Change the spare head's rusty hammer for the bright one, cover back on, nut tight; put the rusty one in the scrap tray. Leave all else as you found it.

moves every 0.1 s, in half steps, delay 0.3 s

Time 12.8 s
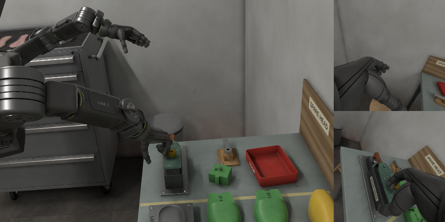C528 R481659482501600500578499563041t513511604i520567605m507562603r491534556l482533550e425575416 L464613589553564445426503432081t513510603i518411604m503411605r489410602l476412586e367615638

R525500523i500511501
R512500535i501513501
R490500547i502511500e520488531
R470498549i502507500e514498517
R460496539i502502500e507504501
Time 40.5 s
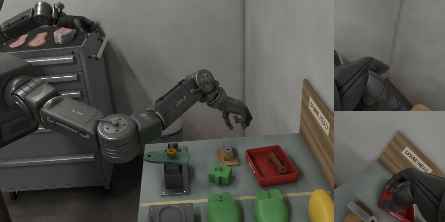C528 R539660516507600505600492505025t513521605i520558606m505558606r491534555l482533549e460627457 L414613648572565475465503406081t513510603i518411604m503411605r489410602l476412586e305615648

R490548504l500499501
R496532501
R497518500
hold
hold
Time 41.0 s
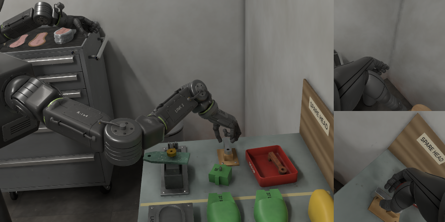C528 R533674521500600500600500499025t513521605i520558606m505558606r491534556l482533550e462632461 L414613648572565475465503406081t513510603i518411604m503411605r489410602l476412586e305615648

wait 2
Rt500506500i500494500m500494500
hold
Ri500493500m500494500
Rt500505500i500493500m500494500
Rt500505500i500493500m500494500
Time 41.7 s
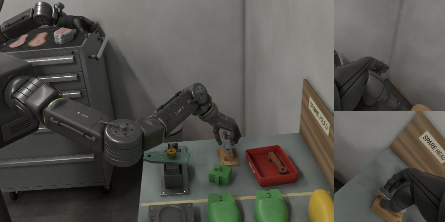C528 R533676521500600500600500499023t513522605i520557606m505557606r491534556l482532550e461633462 L414613648572565475465503406081t513510603i518411604m503411605r489410602l476412586e305615648

Rt500502499i499497499m500498499
Rt500508497i499496498m500497497r500500499l500500499
Rt501515494i498494497m499494496r500500497l501500498
Rt502519493i498492497m499492496
Rt502517494l501501498
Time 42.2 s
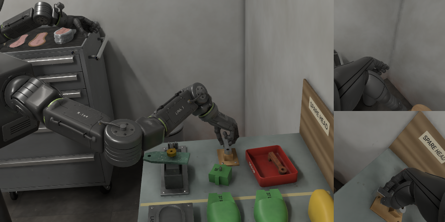C528 R533676521500600500600500499011t513526605i521549606m506550607r491534556l482532550e461633462 L414613648572565475465503406081t513510603i518411604m503411605r489410602l476412586e305615648

Ri499491497r500500498l501500498
Rr500500498
R497490500r500500498l500500498
R496480499
R493460499r500500498l500500498
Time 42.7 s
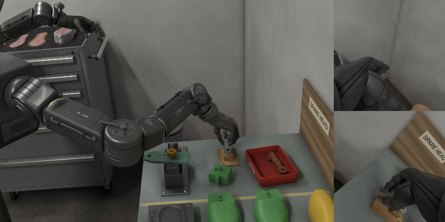C528 R533676521500600500600500499009t513528604i520549606m505550605r491534553l483533548e461633462 L414613648572565475465503406081t513510603i518411604m503411605r489410602l476412586e305615648

R487440498e503470494
R469424497e499446482
R443414494r500501498l500501499
R414420489
R393434488
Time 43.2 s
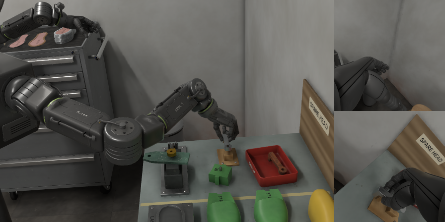C528 R533671521500600500600500499009t513528604i521549606m505550605r492534550l482533545e462631461 L414613648572565475465503406081t513510603i518411604m503411605r489410602l476412586e305615648

R377454486
R367474482499500501500r500501499l500501499
R371490481
R383502481
R404510485
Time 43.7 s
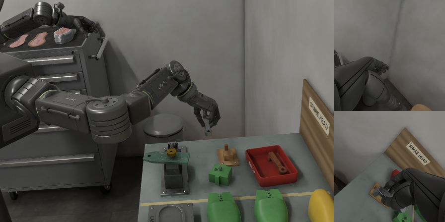C528 R516656519501600500600499499009t513528604i521549606m505550605r492535548l482534544e456608452 L414613648572565475465503406081t513510603i518411604m503411605r489410602l476412586e305615648

R428514490
R453512495
hold
hold
R496500499
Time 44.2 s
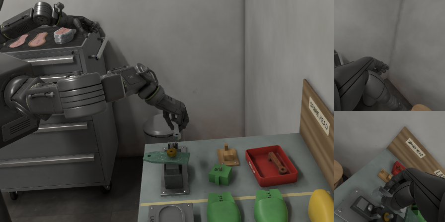C528 R493656516501600500600499499009t513528604i521549606m505550605r492535547l482535543e446591447 L414613648572565475465503406081t513510603i518411604m503411605r489410602l476412586e305615648

hold
hold
R494508500
R493516501
R493520501
R494516500
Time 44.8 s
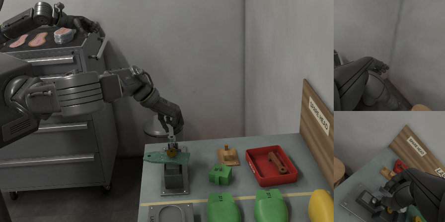C528 R491658516500600500600500499009t513528604i521549606m505550605r492535547l482535543e445591447 L414613648572565475465503406081t513510603i518411604m503411605r489410602l476412586e305615648

R499508499
R503504500
R507500499
R507500499
R501502499t503517494i497491496m500493497r500501499
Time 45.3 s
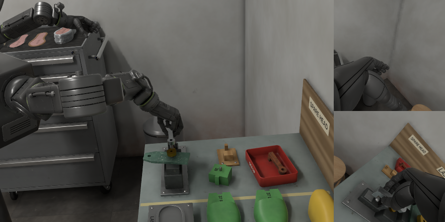C528 R490661516500600500600500499009t512528604i521549606m505550605r492535547l482535543e446592447 L414613648572565475465503406081t513510603i518411604m503411605r489410602l476412586e305615648

R496504499
R493504499
R493504499
hold
hold
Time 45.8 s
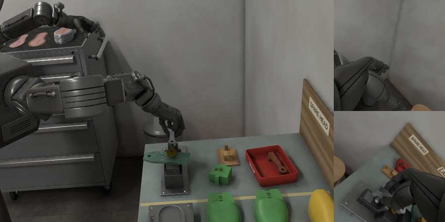C528 R491662516500600500600500499009t513527604i519549605m505549605r492536547l482535543e447593447 L414613648572565475465503406081t513510603i518411604m503411605r489410602l476412586e305615648

hold
R499504499503500500500
R499508499506500500500
R500512500506500500500
R499514499506500500500
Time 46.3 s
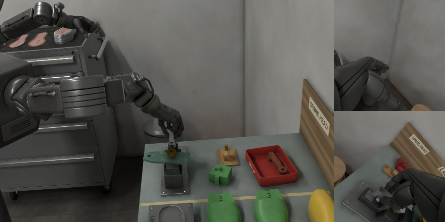C528 R490663516500600500600500499009t513528604i519549605m506550605r492536547l482535543e447593447 L414613648572565475465503406081t513510603i518411604m503411605r489410602l476412586e305615648

R497512500
R497508500
hold
hold
hold
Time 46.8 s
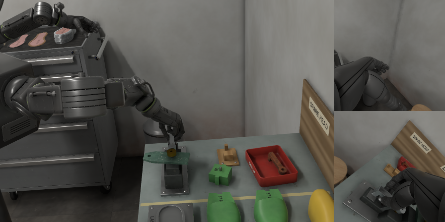C528 R491665516500600503600500500009t513528604i519549605m506549605r492536547l482535543e447593447 L414613648572565475465503406081t513510603i518411604m503411605r489410602l476412586e305615648

Rt502513496i500493498m499495498
R499494499t500504499i500498499m500498499
R497478497500496500500t500499500i500501500m500501500
R496464493499486499500t500499500i499501500m500501500
R490458479499460499500t500498500i499502500m500502500
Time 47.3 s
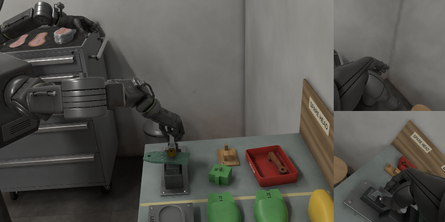C528 R491666516500600503600500500010t513527604i520549605m505550605r492536547l482535543e447593447 L414613648572565475465503406081t513510603i518411604m503411605r489410602l476412586e305615648

R482464462499434499500t500498500i499502500m500502500
R475478446500416500500t500493500i500508500m500509500r500499503l500500502
R472490438500410500500t500488500i501513500m500513500l500499503e414386523
R479492445500424497500t500484500i501517500m500517500r500498506l501498505e443386553
R490490453500442494500t500482500i501518500m500517500r500500504l500499503e459454512
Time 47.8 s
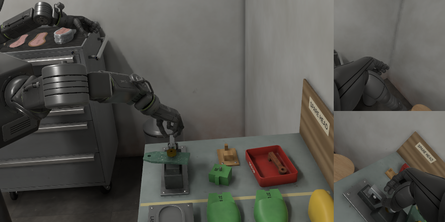C528 R489660512499600502597500525015t513525604i518552605m505552605r492536547l482535543e439585445 L414613648572565475465503406081t513510603i518411604m503411605r489410602l476412586e305615648

R493492465500454494500t500488500r500500503l500500503e464536454
R490498467500456497500r500500502l500500501
R482500462499446501500l500500501
R476500453499430501500r500500502l500500501
R474504450497418500500r500500501
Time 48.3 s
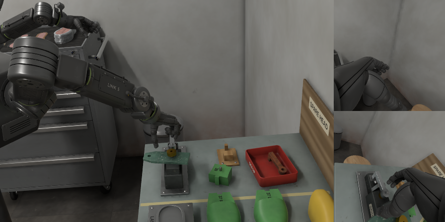C528 R486659502500600501574499567058t512504605i520575606m505574606r492535553l482533548e425571445 L414614649572565475465503406081t513510603i518411604m503411605r489410602l476412586e305615648

R474512450499414499500r500499501l501500501
R478520457500430500500
R486526472500458500500
R492522483
R496514493
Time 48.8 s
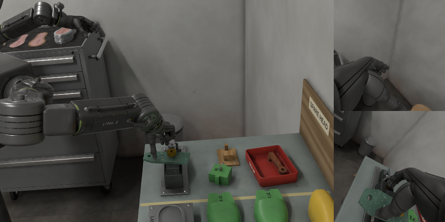C528 R481660492500600500532500595060t512503605i520575606m505575605r492534555l482533549e417595430 L414613648572565475465503406081t513510603i518411604m503411605r489410602l476412586e305615648

hold
hold
hold
Rt500502500i500498500m500497500
Rt500505500i500496500m500495500
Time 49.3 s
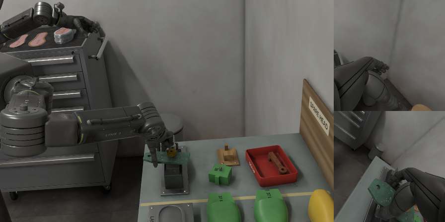C528 R480664489500600500520500598060t512503605i520575606m505575605r492534555l482533550e418601428 L414613648572565475465503406081t513510603i518411604m503411605r489410602l476412586e305615648

hold
Rt500504500i500496500m500495500
Rt500504500i500496500m500495500
Rt500504500i500496500m500495500
Rt500499500i500495500m500499500
Rt500499500i500495500
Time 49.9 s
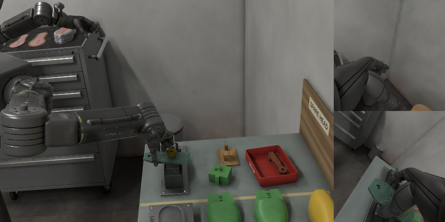C528 R480664489500600500520500598050t513508605i520571606m505570606r492534555l482533550e418601428 L414613648572565475465503406081t513510603i518411604m503411605r489410602l476412586e305615648

Rt500506500i500498500m500496499
Rt501519498i499494499m500491498r500500498l500500499
Rt503530494i499489498m499486496l500500498
Rt503532493i499486498m499485496r500500497
R497498500t503532492i499484497m499483495l500500498
Rt502531492r500500498l500500498e497510497
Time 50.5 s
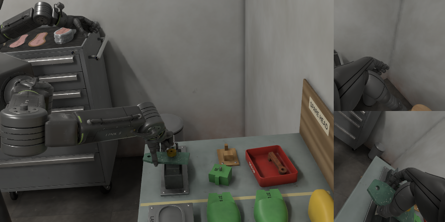C528 R480664489500600500520500598046t512509605i520567606m506567605r492534555l482533549e418601428 L414613648572565475465503406081t513510603i518411604m503411605r489410602l476412586e305615648

Rr500500498e499524496
Rr500500498l501501498e496534493
R499496501500504503500
R500494503500510506500r500500498l500501498
R503494509501530507500
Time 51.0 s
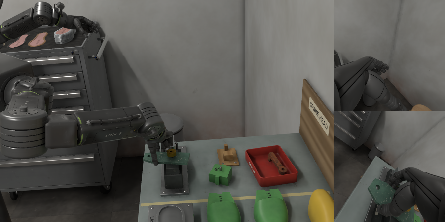C528 R480664489500600500520500598044t513510605i520567605m505567605r492533551l482533546e417602428 L414614648572565475465503406081t513510603i518411604m503411605r489410602l476412586e305615648

R506494517501554504500
R508494520503570503500r499501499l500501499
R510494521501574501500e496436516
R514496517504560501500e501444516
R508494511506540503500
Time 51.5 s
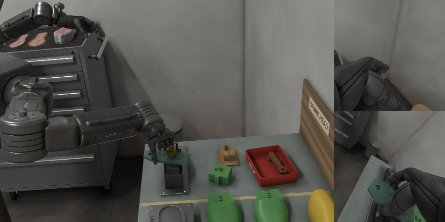C528 R481663491497600501535501594044t513510605i520567605m505567605r492533549l482534544e417602428 L414613648572565475465503406081t513510603i518411604m503411605r489410602l476412586e305615648

R504492504508520506500m500484496r500501499l500500499
R501490499507506507500
R500492497507502507500
R501492499506504506500
R504494501503522503500
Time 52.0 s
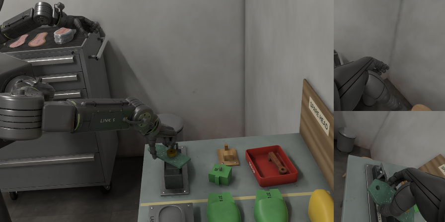C528 R483662494495600505567500574044t512510605i520566605m505567605r491535548l482535543e416593430 L414614648572565475465503406081t513510603i518411604m503411605r489410602l476412586e305615648

R510496507500542500500
R513498510500562500500e519420540
R517498511500572500500e524440533
R520498511501578499500e525488514
R523498509501580499500
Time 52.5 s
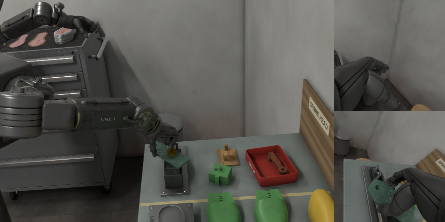C528 R484661495492599508575501566044t513510605i520566605m506567605r492535547l482535543e417590431 L414613648572565475465503406081t513510603i518411604m503411605r489410602l476412586e305615648

R524496504501576496500
R523496503501566496500
R516496502501546496500
R507496499t504532492r500501499
hold
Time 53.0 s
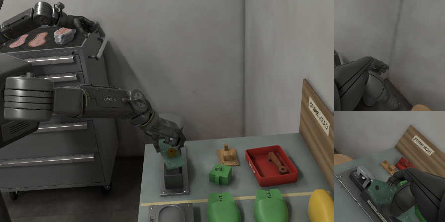C528 R488662497497599511598501517044t512510605i520566605m506567605r492535547l482535543e423587435 L414613648572565475465503406081t513510603i518411604m503411605r489410602l476412586e305615648

hold
hold
R499502501494500500500
R497508503487500501500
R499512504482500501500
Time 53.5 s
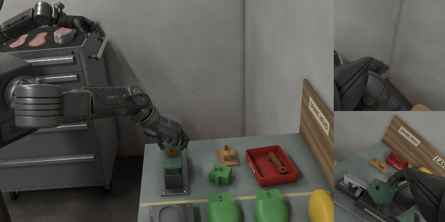C528 R491661497501599512600500497044t513510605i520566605m506567605r492536547l482535542e426590435 L414613648572565475465503406081t513510603i518411604m503411605r489410602l476412586e305615648

R499514504480500500500
R497510503486500500500
R497504500492500500500
hold
R497498500
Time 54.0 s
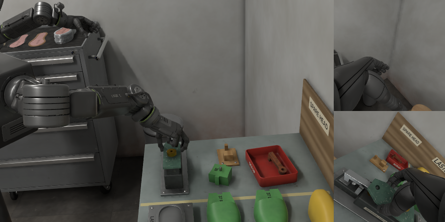C528 R491663498500600503600500497044t513510605i520566605m506567605r492536547l482535542e430591436 L414613648572565475465503406081t513510603i518411604m503411605r489410602l476412586e305615648

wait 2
Rt501517498i499492499m500492498
R499496499t499500500i500499500m500499500
R499492499t500499500i500501500m500501500
R496488499500498500500t500499500i500502500m500502500
R486482494500484500500t500499500i500503500m500502500
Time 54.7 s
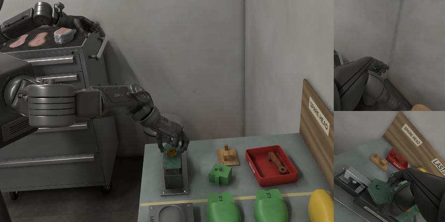C528 R491664498500600499600500497045t513509605i520567605m506567605r492536547l482535542e432591437 L414613648572565475465503406081t513510603i518411604m503411605r489410602l476412586e305615648

R470478487501470499500t500498500i500503500m500503500
R452480471501460499500t500494500i500507500m500507500r500499503l500499503
R442484459500458500500t500496500i500506500m499507500
R462490453501456501500t500498500i500503500m499503500r500498506l501498505
R495494455501456501500m499500500r500499503l500499503
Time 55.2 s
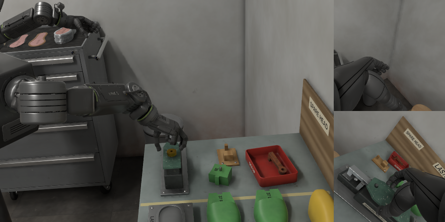C528 R488661497500600499600500508053t513506605i520571605m506572606r492536547l482535542e428589436 L415614648572565475465503406081t513510603i518411604m503411605r489410602l476412586e305615648

R522498448501456501500t500501500m500498500l500500502e483448525
R533498437500460500500r500500502l500500501e490468515
R523496435500470497500l500500501e480500494
R505496445500482497500m499494499l500500501e470522481
R486498460i499496501m500498500r500500502l500500501
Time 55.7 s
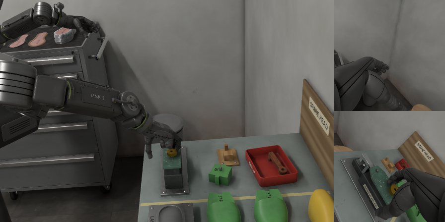C528 R485660487499600500592501540061t513503605i520575605m506579606r492534552l482534547e414578436 L414614648572565475465503406081t513510603i518411604m503411605r489410602l476412586e305615648

R473500476i498493501m500500499
R466500491i499491501m500501500
R462500507i500490500r500500501l501499501
R460500528i501491500
R461500546
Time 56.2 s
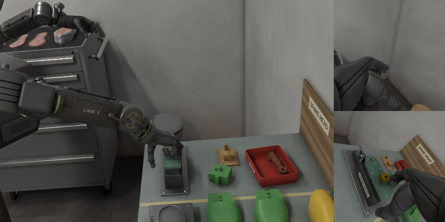C528 R485659478501600500587499549061t513504605i519580605m505574605r492534555l481533549e408579435 L415613648572565475465503406081t513510603i518411604m503411605r489410602l476412586e305615648

R474500554
R490502549i502503500
R508504542i501505500m502508501
R522506531m502511501
R532506516m502513502
